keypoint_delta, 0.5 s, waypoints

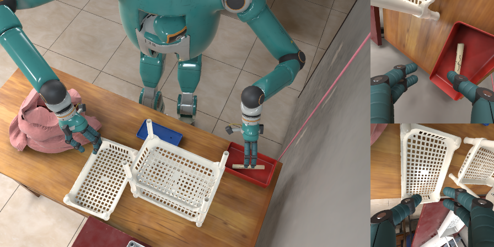R -293 1038 455, 28 89 -36, 94 -32 -9, 36, tips 0 -27 146, 12 26 147, -12 26 147. L 252 1094 448, 6 83 -55, 8 55 83, 50, tips 0 34 145, 12 -33 147, -12 -33 147. Base. Camera 1222, 2 88 47, 100 -3 0

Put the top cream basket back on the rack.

R429635462549506556542482528t500500500i500500500m500499500 L500501500500502505499497497t500500500i500500500m500500500 B500500500
